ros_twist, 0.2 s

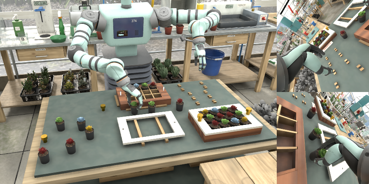R 633 -69 60, 0 0 -100, 71 71 0, 33, tips 13 13 104, 18 59 105, 4 59 105. L 501 300 173, -1 0 -100, -100 0 1, 50, tips 13 -8 105, 18 -71 106, 3 -70 105. Base. Camera 1617 -262 699, -85 18 -49, 21 98 0

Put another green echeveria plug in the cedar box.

right_twist: {linear: {x: -0.003, y: 0.000, z: 0.130}, angular: {x: 0.00, y: 0.00, z: 0.00}}
right_gripper: {position: 0.017}
right_thumb: {thumb_x: 0.000, thumb_y: 0.009, thumb_z: -0.002}
right_index: {index_x: 0.004, index_y: -0.005, index_z: -0.003}
right_middle: {middle_x: -0.004, middle_y: -0.007, middle_z: -0.001}
left_twist: {linear: {x: 0.000, y: 0.000, z: 0.000}, angular: {x: 0.00, y: 0.00, z: 0.00}}
left_gripper: {position: 0.050}
left_thumb: {thumb_x: 0.000, thumb_y: 0.000, thumb_z: 0.000}
left_index: {index_x: 0.000, index_y: 0.000, index_z: 0.000}
left_middle: {middle_x: 0.000, middle_y: 0.000, middle_z: 0.000}
cmd_vel: {linear: {x: 0.000, y: 0.000}, angular: {z: 0.00}}
